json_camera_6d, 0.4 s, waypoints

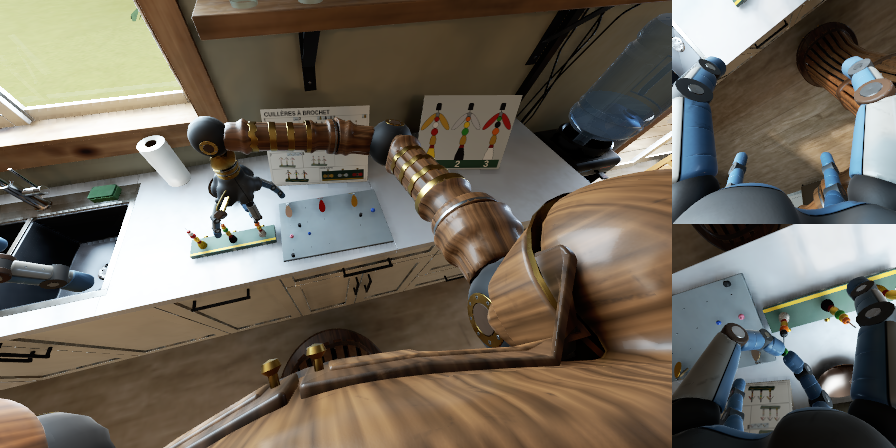R -272 -35 725, 0 54 84, -66 -63 41, 5, tips 0 -12 163, 115 0 177, 0 13 162, -116 0 177. L -411 109 243, 0 54 84, 90 -37 24, 195, tips 0 110 179, 110 0 179, 0 -110 179, -110 0 179. Base. Camera 749, 0 -54 -84
{"right": {"position": [-0.272, -0.035, 0.725], "rotation": [-0.749, 0.557, -0.359, -0.663, -0.629, 0.407], "gripper": 0.005, "thumb": [0.000, -0.012, 0.163], "index": [0.115, 0.000, 0.177], "middle": [0.000, 0.013, 0.162], "ring": [-0.116, 0.000, 0.177]}, "left": {"position": [-0.411, 0.109, 0.243], "rotation": [-0.439, -0.755, 0.487, 0.899, -0.367, 0.240], "gripper": 0.195, "thumb": [0.000, 0.110, 0.179], "index": [0.110, 0.000, 0.179], "middle": [0.000, -0.110, 0.179], "ring": [-0.110, 0.000, 0.179]}, "base": [0.000, 0.000, 0.000]}

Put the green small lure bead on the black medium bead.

{"right": {"position": [-0.273, -0.028, 0.736], "rotation": [-0.749, 0.557, -0.359, -0.663, -0.629, 0.407], "gripper": 0.000, "thumb": [0.000, -0.009, 0.160], "index": [0.115, 0.000, 0.177], "middle": [0.000, 0.007, 0.159], "ring": [-0.115, 0.000, 0.177]}, "left": {"position": [-0.411, 0.109, 0.243], "rotation": [-0.439, -0.755, 0.487, 0.899, -0.368, 0.239], "gripper": 0.195, "thumb": [0.000, 0.110, 0.179], "index": [0.110, 0.000, 0.179], "middle": [0.000, -0.110, 0.179], "ring": [-0.110, 0.000, 0.179]}, "base": [0.000, 0.000, 0.000]}
